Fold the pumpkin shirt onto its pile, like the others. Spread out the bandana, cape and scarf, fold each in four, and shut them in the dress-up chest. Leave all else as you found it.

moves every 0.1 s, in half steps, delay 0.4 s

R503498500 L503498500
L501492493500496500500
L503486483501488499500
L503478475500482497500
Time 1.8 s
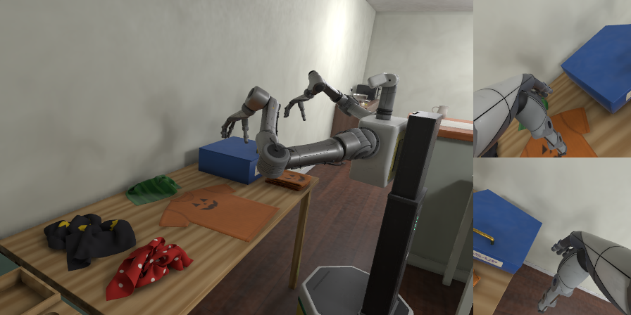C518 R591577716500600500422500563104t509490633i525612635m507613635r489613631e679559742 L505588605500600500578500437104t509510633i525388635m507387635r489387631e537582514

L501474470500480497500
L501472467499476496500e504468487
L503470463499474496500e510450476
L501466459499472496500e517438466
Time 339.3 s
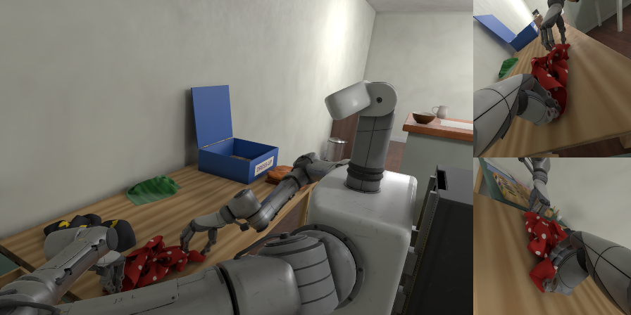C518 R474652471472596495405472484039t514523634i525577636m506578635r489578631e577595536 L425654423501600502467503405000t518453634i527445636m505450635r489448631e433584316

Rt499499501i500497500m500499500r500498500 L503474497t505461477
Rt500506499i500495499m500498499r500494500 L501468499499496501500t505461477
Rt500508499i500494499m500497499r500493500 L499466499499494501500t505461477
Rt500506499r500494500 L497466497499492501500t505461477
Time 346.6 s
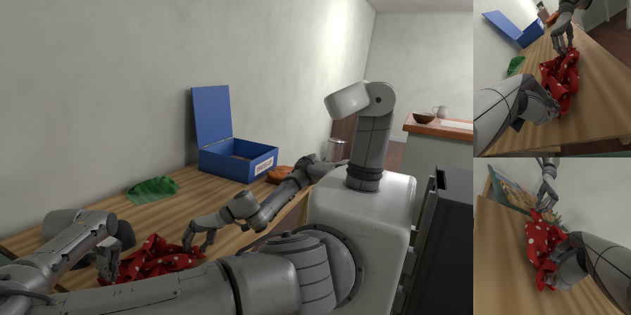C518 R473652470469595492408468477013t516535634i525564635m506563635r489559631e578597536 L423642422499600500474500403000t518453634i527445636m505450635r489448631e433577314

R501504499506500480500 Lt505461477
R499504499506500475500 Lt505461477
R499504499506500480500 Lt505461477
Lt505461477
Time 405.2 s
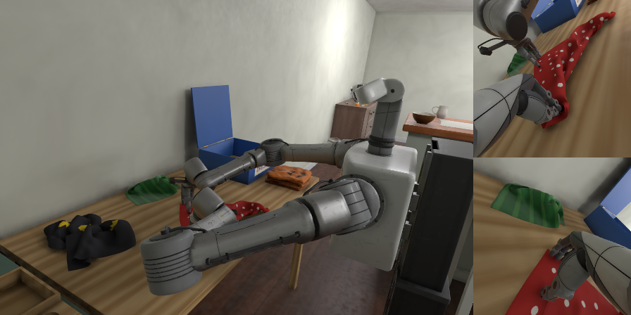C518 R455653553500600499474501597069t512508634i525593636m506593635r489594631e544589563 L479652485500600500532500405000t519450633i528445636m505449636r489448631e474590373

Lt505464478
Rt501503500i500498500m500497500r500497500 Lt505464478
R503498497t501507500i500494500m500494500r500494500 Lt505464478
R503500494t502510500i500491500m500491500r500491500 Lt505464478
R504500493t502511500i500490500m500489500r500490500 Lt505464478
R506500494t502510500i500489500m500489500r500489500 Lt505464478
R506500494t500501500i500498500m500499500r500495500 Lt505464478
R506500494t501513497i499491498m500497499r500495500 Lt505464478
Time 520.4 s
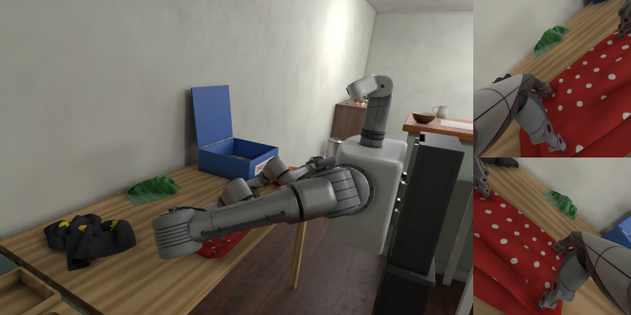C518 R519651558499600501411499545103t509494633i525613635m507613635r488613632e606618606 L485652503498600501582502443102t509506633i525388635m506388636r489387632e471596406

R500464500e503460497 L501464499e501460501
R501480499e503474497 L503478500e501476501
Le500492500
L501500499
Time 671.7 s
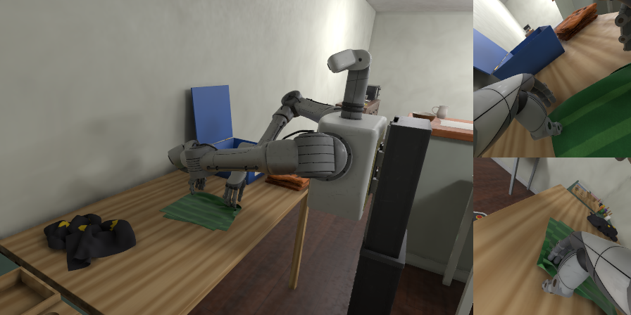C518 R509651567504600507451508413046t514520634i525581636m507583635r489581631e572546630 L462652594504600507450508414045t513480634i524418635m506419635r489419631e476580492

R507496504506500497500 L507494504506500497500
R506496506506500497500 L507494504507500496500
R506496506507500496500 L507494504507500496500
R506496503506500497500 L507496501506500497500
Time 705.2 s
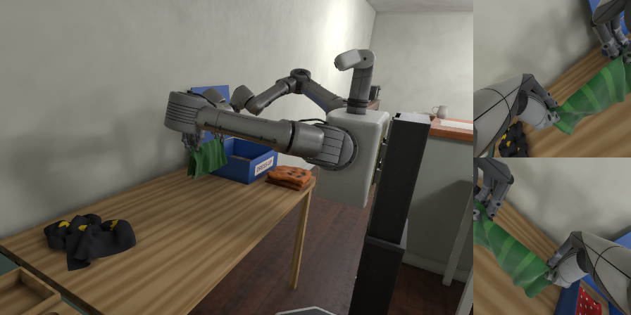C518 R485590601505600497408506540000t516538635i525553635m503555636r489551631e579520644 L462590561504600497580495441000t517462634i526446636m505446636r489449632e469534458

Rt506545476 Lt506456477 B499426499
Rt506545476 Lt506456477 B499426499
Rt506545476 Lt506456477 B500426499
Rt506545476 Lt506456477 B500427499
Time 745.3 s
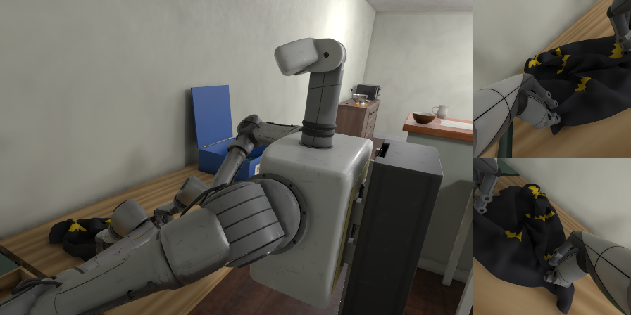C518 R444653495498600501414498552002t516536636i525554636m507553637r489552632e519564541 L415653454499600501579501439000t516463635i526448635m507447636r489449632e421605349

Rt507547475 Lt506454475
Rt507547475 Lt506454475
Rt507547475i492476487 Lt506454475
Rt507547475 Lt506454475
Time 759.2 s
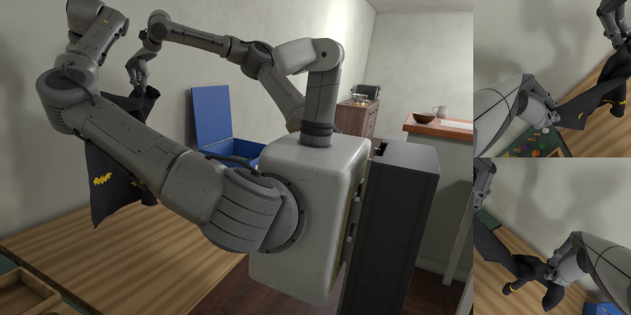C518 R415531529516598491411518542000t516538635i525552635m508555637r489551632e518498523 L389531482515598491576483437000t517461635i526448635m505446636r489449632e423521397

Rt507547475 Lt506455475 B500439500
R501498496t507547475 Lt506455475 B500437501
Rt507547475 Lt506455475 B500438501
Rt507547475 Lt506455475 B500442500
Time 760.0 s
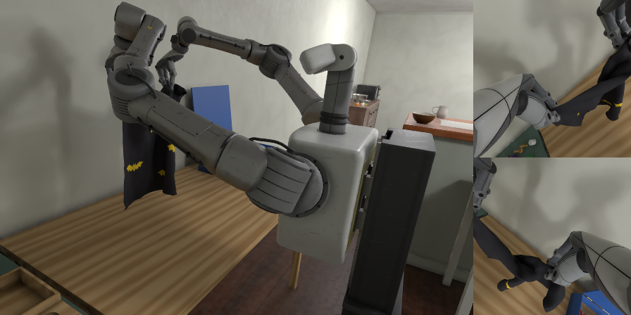C518 R435531564516598491411518542000t516538635i525552635m508555637r489551632e537498557 L409531517515598491576482438000t517461635i526448635m505446636r489449632e443521431

Rt507547475 Lt506455475
Rt507547475 Lt506455475
Rt507547475 Lt506455475
Rt507547475 Lt506455475
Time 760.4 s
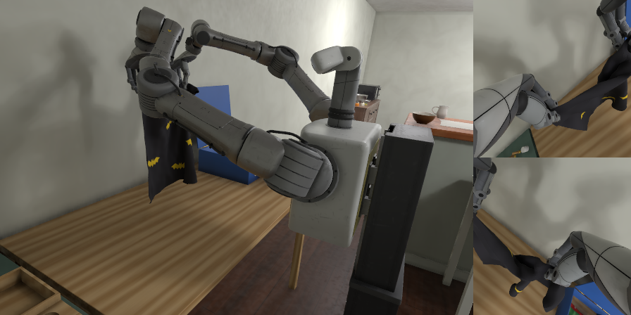C518 R444531580515598491411518542000t516538635i525552635m508555637r489551632e545498573 L418531534515598490576482438000t517461635i526448635m505446636r489449632e451521447

Rt507547475 Lt506455475
Rt507547475 Lt506455475
Rt507547475 Lt506455475
Rt507547475 Lt506455475
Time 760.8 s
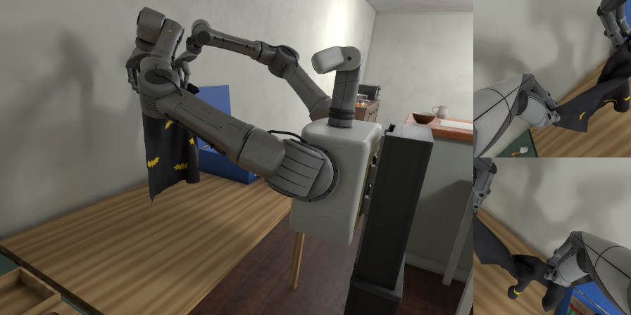C518 R444531580516598491411518542000t516538635i525552635m508555637r489551632e546498574 L418531533516598491576482438000t517461635i526448635m505446636r489449632e452521448

Rt507547475 Lt506455475
Rt507547475 Lt506455475
Rt507547475 Lt506455475
Rt507547475 Lt506455475
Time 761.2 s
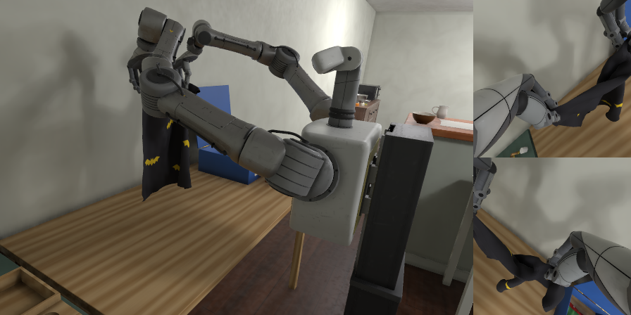C518 R444531581515598491411518542000t516538635i525552635m508555637r489551632e546498575 L418531535515598491576482438000t517461635i526448635m505446636r489449632e452521449

Rt507547475 Lt506455475
Rt507547475 Lt506455475
Rt507547475 Lt506455475
Rt507547475 Lt506455475
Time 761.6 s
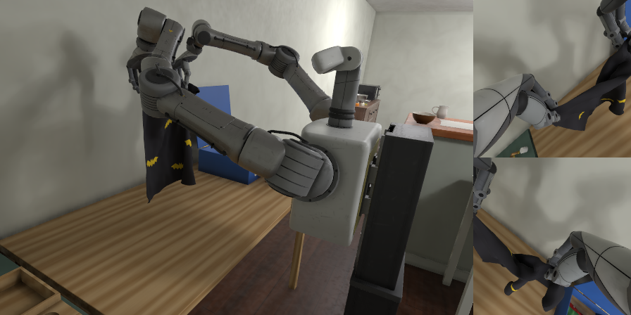C518 R444531581516598491411518542000t516538635i525552635m508555637r489551632e546498575 L418531534515598491576482438000t517461635i526448635m505446636r489449632e452521449

Rt507547475 Lt506455475
Rt507547475 Lt506455475
Rt507547475 Lt506455475
Rt507547475 Lt506455475
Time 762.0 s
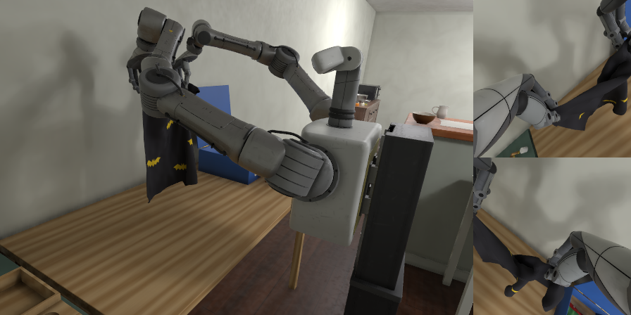C518 R444531581516598491411518542000t516538635i525552635m508555637r489551632e546498575 L418531534515598491576482438000t517461635i526448635m505446636r489449632e452521449

Rt507547475 Lt506455475
Rt507547475 Lt506455475
Rt507547475 Lt506455475
Rt507547475 Lt506455475
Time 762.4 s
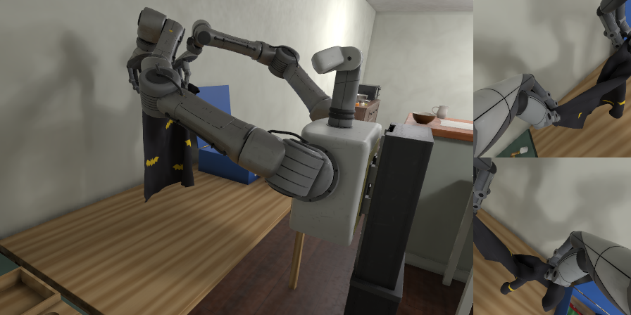C518 R444531581516598491411518542000t516538635i525552635m508555637r489551632e546498575 L418531534515598491576482438000t517461635i526448635m505446636r489449632e452521449

Rt507547475 Lt506455475
Rt507547475 Lt506455475
Rt507547475 Lt506455475
Rt507547475 Lt506455475
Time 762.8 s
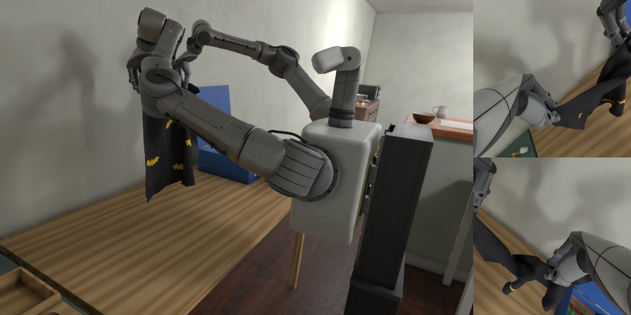C518 R444531581516598491411518542000t516538635i525552635m508555637r489551632e546498575 L418531534515598491576482438000t517461635i526448635m505446636r489449632e452521449

Rt507547475 Lt506455475
Rt507547475 Lt506455475
Rt507547475 Lt506455475
Rt507547475 Lt506455475
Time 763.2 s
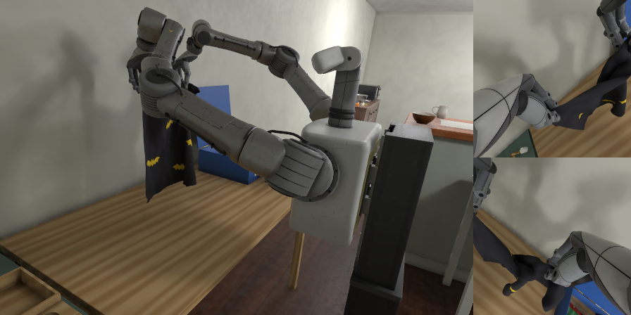C518 R444531581516598491411518542000t516538635i525552635m508555637r489551632e546498575 L418531534515598491576482438000t517461635i526448635m505446636r489449632e452521449

Rt507547475 Lt506455475
Rt507547475 Lt506455475
Rt507547475 Lt506455475
Rt507547475 Lt506455475
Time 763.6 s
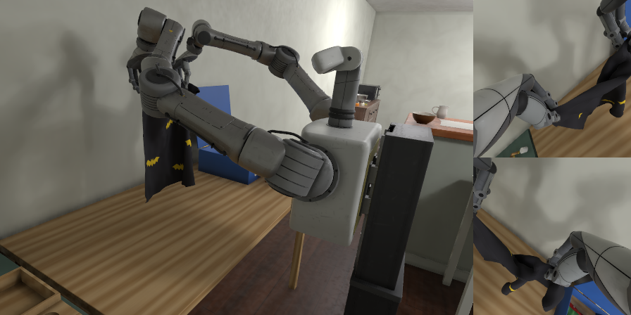C518 R444531581516598491411518542000t516538635i525552635m508555637r489551632e546498575 L418531534515598491576482438000t517461635i526448635m505446636r489449632e452521449

Rt507547475 Lt506455475
Rt507547475 Lt506455475
Rt507547475 Lt506455475
Rt507547475 Lt506455475
Rt507547475 Lt506455475
Rt507547475 Lt506455475
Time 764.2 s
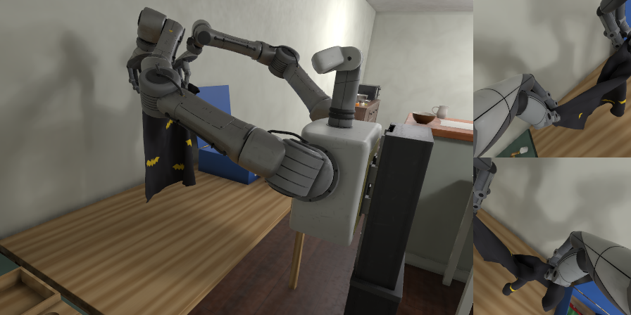C518 R444531581516598491411518542000t516538635i525552635m508555637r489551632e546498575 L418531534515598491576482438000t517461635i526448635m505446636r489449632e452521449

Rt507547475 Lt506455475
Rt507547475 Lt506455475
Rt507547475 Lt506455475
Rt507547475 Lt506455475
Rt507547475 Lt506455475
Rt507547475 Lt506455475
Rt507547475 Lt506455475
Rt507547475 Lt506455475
Rt507547475 Lt506455475
Rt507547475 Lt506455475
Rt507547475 Lt506455475
Rt507547475 Lt506455475
Rt507547475 Lt506455475
Rt507547475 Lt506455475
Rt507547475 Lt506455475
Rt507547475 Lt506455475
Rt507547475 Lt506455475
Rt507547475 Lt506455475
Rt507547475 Lt506455475
Rt507547475 Lt506455475
Rt507547475 Lt506455475
Rt507547475 Lt506455475
Rt507547475 Lt506455475
Rt507547475 Lt506455475
Rt507547475 Lt506455475
Rt507547475 Lt506455475
Rt507547475 Lt506455475
Rt507547475 Lt506455475
Rt507547475 Lt506455475
Rt507547475 Lt506455475
Rt507547475 Lt506455475
Rt507547475 Lt506455475
Rt507547475 Lt506455475
Rt507547475 Lt506455475
Rt507547475 Lt506455475
Rt507547475 Lt506455475
Rt507547475 Lt506455475
Rt507547475 Lt506455475
Rt507547475 Lt506455475
Rt507547475 Lt506455475
R499498499501500501500t507547475 L499498499501500501500t506455475
R492496503503500506500t507547475 L492496503504500507500t506455475
R484494507506500511500t507547475 L486494509506500511500t506455475
R479492513510500516500t507547475 L477494514510500516500t506455475
R473494519511500520500t507547475 L473494519511500520500t506455475
R466494520513500524500t507546475 L468494521514500523500t506455475
R461496523513500524500t507546475 L463496523514500523500t506455475
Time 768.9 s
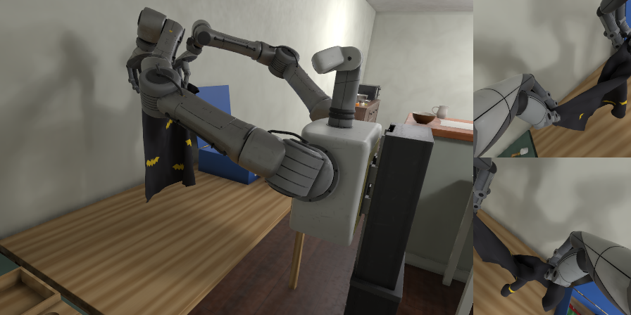C518 R443531581514599492411516542000t516538635i525552635m508555637r489551632e546498575 L417531535514599492576484437000t516461635i526448635m505446636r489449632e452521449

R458498526513500521500t507546475 L459498524513500521500t506455475
R455500529511500520500t507546475e477516497 L455502529511500520500t506455475
R449502531510500518500t507546475 L449502531511500517500t506455475
R451502533509500517500t507546475 L449502531511500517500t506455475
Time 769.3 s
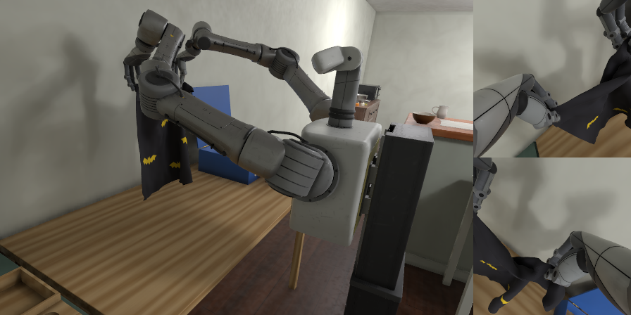C518 R437530586501600499410501543000t516538635i525552635m508555637r489551632e547500576 L411530540500600499577499437000t517461635i526448635m505446636r489449632e452523449

R455504529509500517500t507546475 L455504529509500517500t506455475
R468506519509500514500t507546475 L466506517509500514500t506455475
R486510503506500508500t507546475 L486510503t506455475
R504516487t507546475 L504518484t506455475
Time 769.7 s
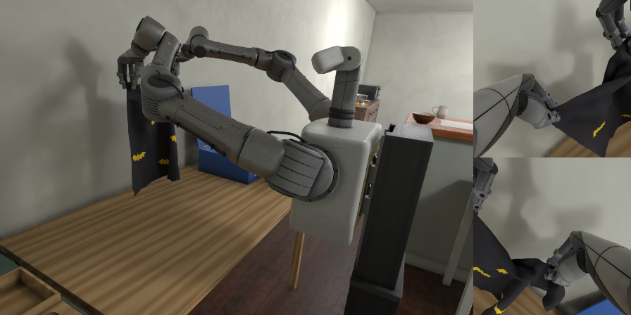C518 R426530593487599507411485542000t516538635i525552635m508555637r489551632e543503576 L400530547487599507576515437000t517461635i526448635m505446636r489449632e453525452

R520528472499500499500t507546475 L518528470500500497500t506455475
R525538463496500493500t507546475 L525538463496500493500t506455475e473526462
R527540462494500492500t507546475 L528542460494500492500t506455475
R527540462494500492500t507546475 L527542462496500490500t506455475
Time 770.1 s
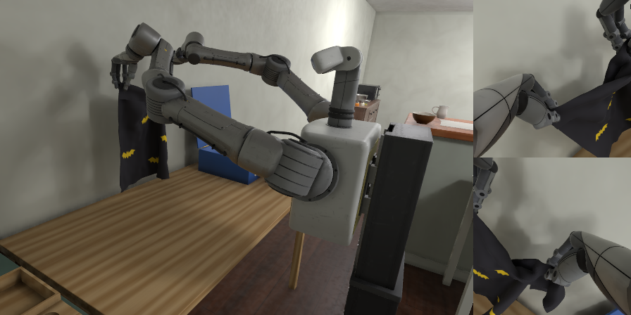C518 R418532598479597512412476541000t516538635i525552635m508555637r489551632e540507576 L392532552479597512575524438000t517461635i526448635m505446636r489449632e454527455

R527538465496500493500t507546475e507500504 L527542465496500490500t506455475
R525538466496500493500t507546475 L525538466496500490500t506455475
R525534466496500493500t507546475 L527536465494500492500t506455475
R524536467496500493500t507546475 L525536466494500492500t506455475
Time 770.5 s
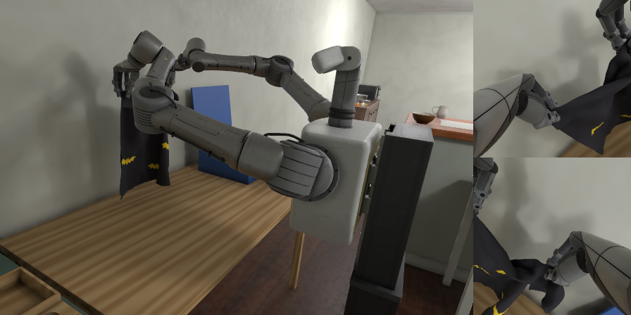C518 R423539591482598510411479542000t516538635i525552635m508555637r489551632e544507579 L397539545481598510575521438000t517461635i526448635m505446636r489449632e448532446

R524536467496500493500t507546475 L524536467494500492500t506455475
R524536467494500492500t507546475 L524538467494500492500t506455475
R524536467497500492500t507546475 L525538466497500492500t506455475
R525536466497500492500t507546475 L525536466497500492500t506455475
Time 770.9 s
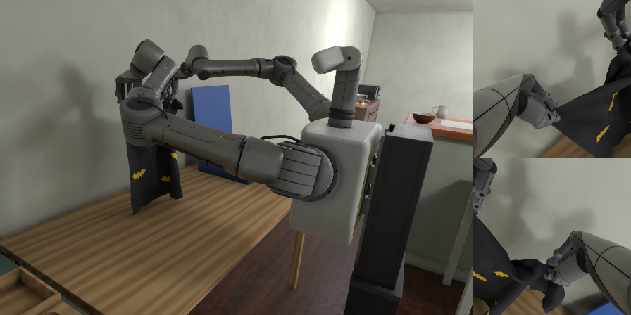C518 R428548585487599507411485542000t516538635i525552635m508555637r489551632e548507581 L402548539487599507576515437000t517461635i526448635m505446636r489449632e443539438

R525536466496500493500t507546475 L524536465496500493500t506455475
R524536467496500493500t507546475 L522536466494500492500t506455475e493520476
R524538467496500493500t507546475e494504500 L525538469494500492500t506455475e493518476
R524538467496498493500t507546475 L524538467496500493500t506455475
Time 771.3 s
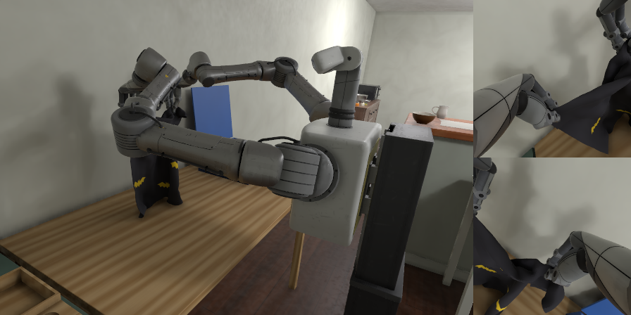C518 R433556578492600505410491543000t516538635i525552635m508555637r489551632e549509583 L407556532492600505577510437000t517461635i526448635m505446636r489449632e440544432

R524536467496498493500t507546475 L524538467496500493500t506455475
R524538467496500493500t507546475 L522536466496500493500t506455475
R524536467t507546475 L524536467497502494500t506455475
R524536467497500497500t507546475 L524538467497502494500t506455475
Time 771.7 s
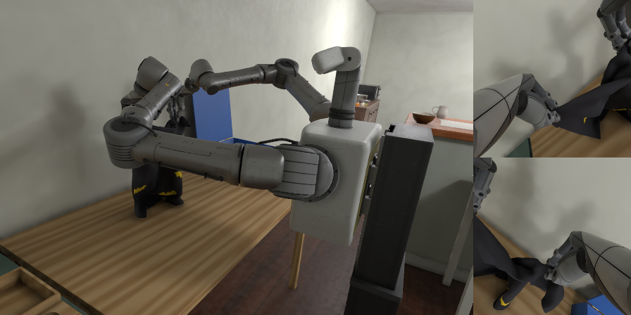C518 R438564572497600502410496543000t516538635i525552635m508555637r489551632e550510584 L412564525497600502578504437000t517461635i526448635m505446636r489449632e439549425

R524536467497500494500t507546475 L524538467t506455475
R524536467497500494500t507546475 L524536467497500497500t506455475
R522538466t507546475 L524538467496500496500t506455475
R524538467497500497500t507546475e490508499 L522538469497500494500t506455475
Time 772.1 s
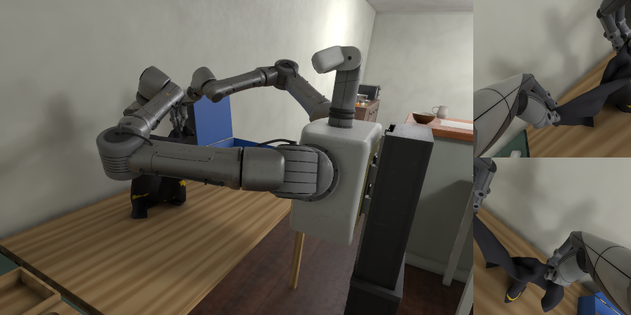C518 R443572565501600500410501543000t516538635i525552635m508555637r489551632e551511585 L417572519501600500577499437000t517461635i526448635m505446636r489449632e437554419

R524538467497500494500t507546475 L522538469497500494500t506455475
R524536467497500494500t507546475 L524536467497500494500t506455475
R524538467t507546475 L524536467t506455475
R524538467499500496500t507546475 L524538467499500496500t506455475
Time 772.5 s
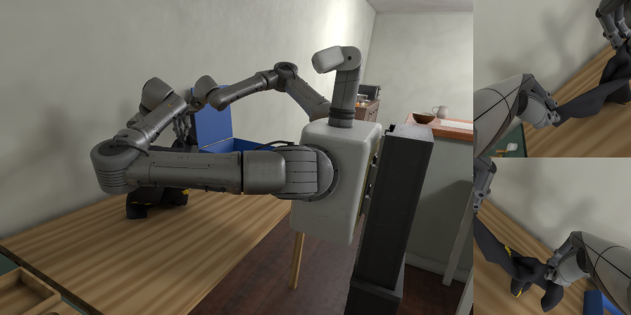C518 R448581558503600498410504543000t516538635i525552635m508555637r489551632e550514586 L422581512503600498577496437000t517461635i526448635m505446636r489449632e437560412

R524538467497500494500t507546475 L524538467497500494500t506455475e503520472
R524538467t507546475 L521538467t506455475e503516472
R522538469496500496500t507546475 L522538469496500496500t506455475
R524538467t507546475 L524536467t506455475
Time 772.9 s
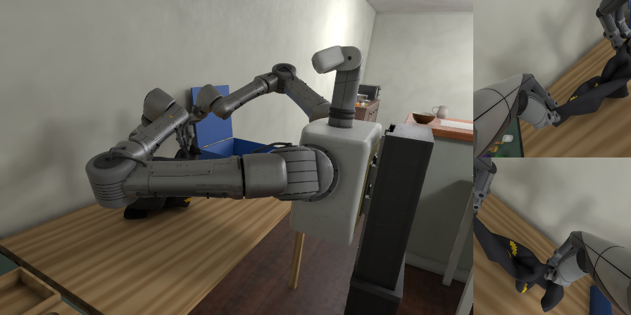C518 R453589552506600496410507543000t516538635i525552635m508555637r489551632e549515586 L427589505506600497577493437000t517461635i526448635m505446636r489449632e437565406

R524536467499500496500t507546475 L524536467497500494500t506455475
R524538467499498496500t507546475 L524538467t506455475
R524538467499498496500t507546475 L524538467499500496500t506455475
R524538467497500497500t507546475e482518496 L524538467497500497500t506455475
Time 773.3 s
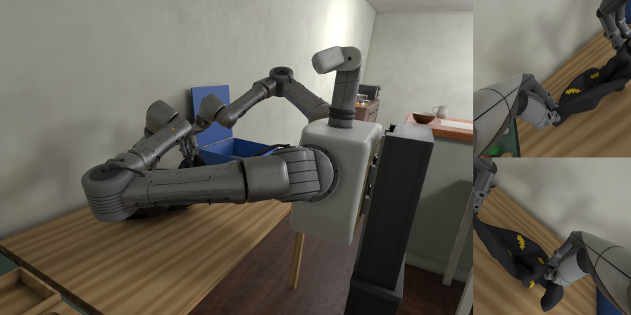C518 R457597545509599495410511543000t516538635i525552635m508555637r489551632e547519587 L431597499509599495577490437000t517461635i526448635m505446636r489449632e438569399

R525538469497500497500t507546475 L525536469497500497500t506455475
R524536467497500497500t507546475 L525538469497500497500t506455475
R525538469t507546475 L524538467497500497500t506455475
R525538469499500499500t507546475 L524538467497500497500t506455475
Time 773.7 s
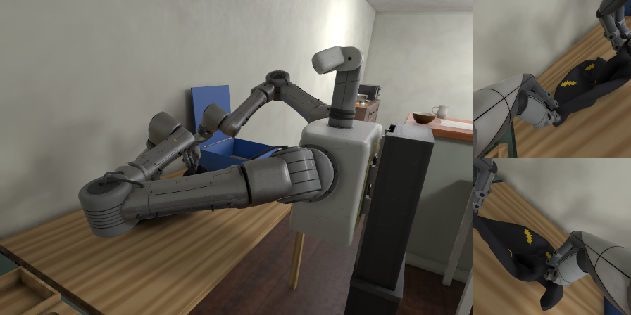C518 R462606538512599494410514542000t516538635i525552635m508555637r489551632e544523587 L436606492512599494577487437000t517461635i526448635m505446636r489449632e439574393

R525538469500500497500t507546475 L525538469499500496500t506455475
R524538467499500496500t507546475 L525538469t506455475
R524536467t507546475 L524536467499500499500t506455475
R525536466499500499500t507546475e479526493 L527536467497500497500t506455475
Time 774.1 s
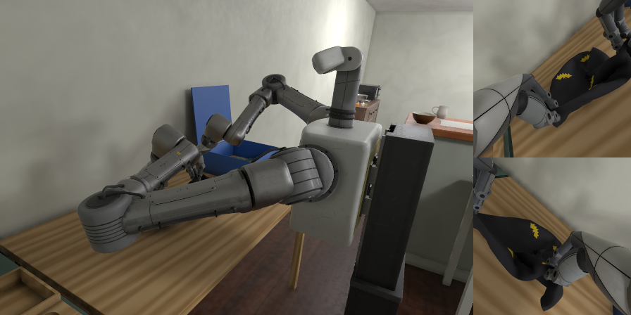C518 R467614532514599492411516542000t516538635i525552635m508555637r489551632e541527586 L441614485514599492577485437000t517461635i526448635m505446636r489449632e441579386

R527536467499500499500t507546475e477526489 L525536469t506455475
R527536467497500497500t507546475 L524536467497500497500t506455475
R527536467t507546475 L525536466t506455475
R525534466499500499500t507546475 L527534467500502497500t506455475
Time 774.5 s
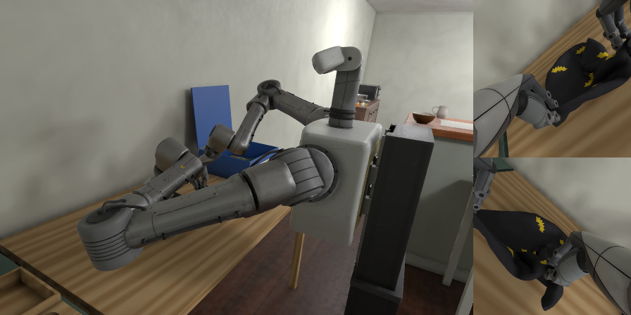C518 R472622525516598491411518542000t516538635i525552635m508555637r489551632e537534585 L446622479515598492576483438000t517461635i526448635m505446636r489449632e444584380

R525534466500500497500t507546475 L528534466500500497500t506455475
R527532465t507546475 L527532465499500499500t506455475
R530532464499500499500t507546475 L527532465499500499500t506455475
R528530466499500499500t507546475 L528530466t506455475
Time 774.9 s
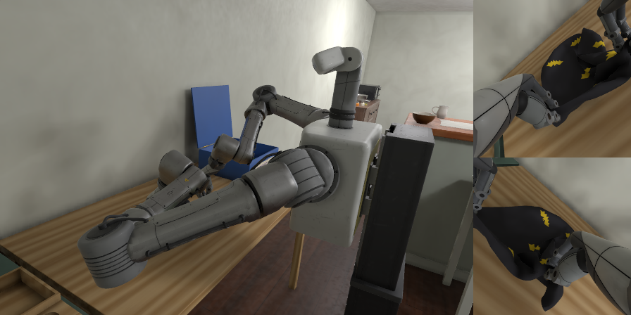C518 R477630518517598490411520542000t516538635i525552635m508555637r489551632e533540584 L451630472517598490576481438000t517461635i526448635m505446637r489449632e448588373

R525528469499500499500t507546475e480528486 L527526467499500499500t506455475
R522522472499500499500t507546475e482520487 L522522472499500499500t506455475
R518516476t507546475 L517516477499500499500t506455475e527534481
R513512484t507546475 L513512484t506455475e530546490
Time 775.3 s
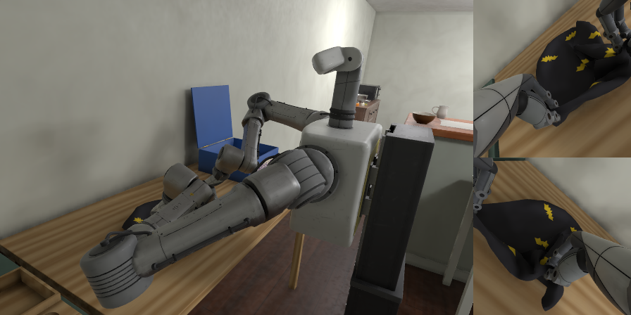C518 R482637511518598490412521542000t516538635i525552635m508555637r489551632e528547581 L456637465518598490575479438000t517461635i526448635m505446637r489449632e452591366

Rt507546475 Lt506455475e517530497
Rt507546475 Lt506455475
Rt507546475 Lt506455475
Rt507546475 Lt506455475
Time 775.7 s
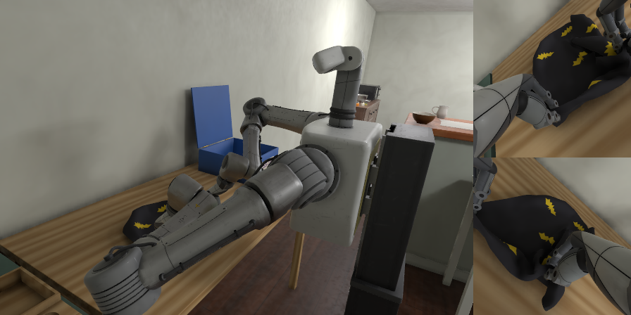C518 R486642505519598489412522542000t516538635i525552635m508555637r489551632e524552578 L461642459519598489575478438000t517461635i526448635m505446637r489449632e457595360

R503498500t507546475 Lt506455475
Rt507546475 Lt506455475
R504498501t507546475 L503498503t506455475
Rt507546475 L503498506t506455475
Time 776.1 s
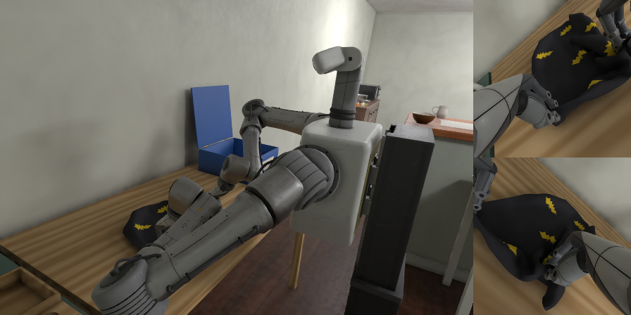C518 R487643504519597489412522542000t516538635i525552635m508555637r489551632e524553577 L461643458520597489575478438000t517461635i526448635m505446637r489449632e460599359

R504498501t507546475 Lt506455475
Rt507546475 Lt506455475
Rt507546475 Lt506455475
Rt507546475 Lt506455475
Rt507546475 Lt506455475
Rt507546475 Lt506455475
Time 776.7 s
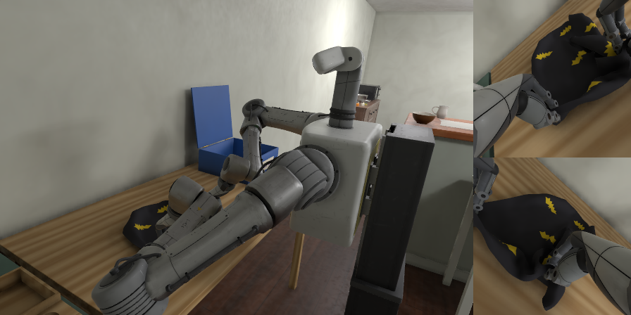C518 R487643504519597489412522542000t516538635i525552635m508555637r489551632e524553578 L461643458520597489575478438000t517461635i526448635m505446636r489449632e459600360

Rt507546475 Lt506455475
Rt507546475 Lt506455475
Rt507546475 Lt506455475
Rt507546475 Lt506455475
Rt507546475 Lt506455475
Rt507546475 Lt506455475
Rt507546475 Lt506455475
Rt507546475 Lt506455475
Rt507546475 Lt506455475
Rt507546475 Lt506455475
Rt507546475 Lt506455475
Rt507546475 Lt506455475
Rt507546475 Lt506455475
Rt507546475 Lt506455475
Rt507546475 Lt506455475
Rt507546475 Lt506455475
Rt507546475 Lt506455475
Rt507546475 Lt506455475
Rt507546475 Lt506455475
Rt507546475 Lt506455475
Rt507546475 Lt506455475
Rt507546475 Lt506455475
Rt507546475 Lt506455475
Rt507546475 Lt506455475
Rt507546475 Lt506455475
Rt507546475 Lt506455475
Rt507546475 Lt506455475
Rt507546475 Lt506455475
Rt507546475 Lt506455475
Rt507546475 Lt506455475
Rt507546475 Lt506455475
Rt507546475 Lt506455475
Rt507546475 Lt506455475
Rt507546475 Lt506455475
Rt507546475 Lt506455475
R500500503t507546475 L500498500t506455475
R499504504t507546475 L497502503t506455475
R493506507t507546475 L493504504t506455475
R490508510t507546475 L489508506t506455475
R487510513t507546475 L486510506t506455475
R486512514t507546475 L484510507t506455475
R485512513t507546475 L484510510t506455475
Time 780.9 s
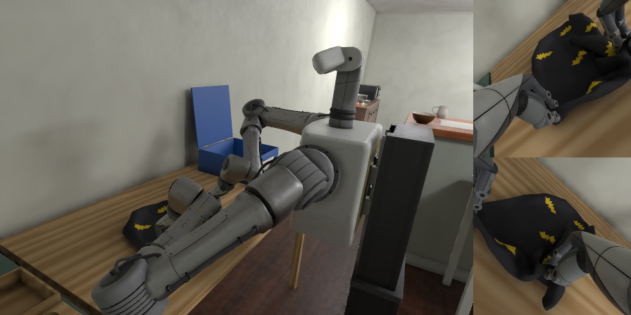C518 R487643504519597489412522542000t516538635i525552635m508555637r489551632e524553578 L461643458520597489575478438000t516461635i526448635m505446636r489449632e459600360

R483512511t507546475 L483512511501500501500t506455475
R484512510501500504500t507546475 L483512511503500503500t506455475
R483512511t507546475 L484512510503500506500t506455475
R483512511501500504500t507546475 L484510510t506455475
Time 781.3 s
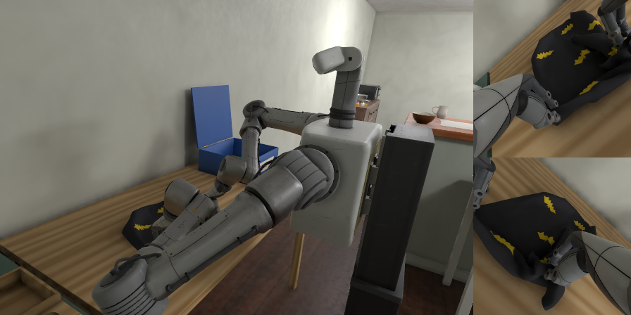C518 R484646507520597489412522542000t516538635i525552635m508555637r489551632e525555578 L458646460520597489575478438000t516461635i526448635m505446636r489449632e459600361

R483510511503500506500t507546475e497504497 L483510511503500506500t506455475
R483510511504500507500t507546475 L482510513503500506500t506455475
R483510511504500507500t507546475 L483510511504500507500t506455475
R483508511504500510500t507546475 L483506511506500508500t506455475
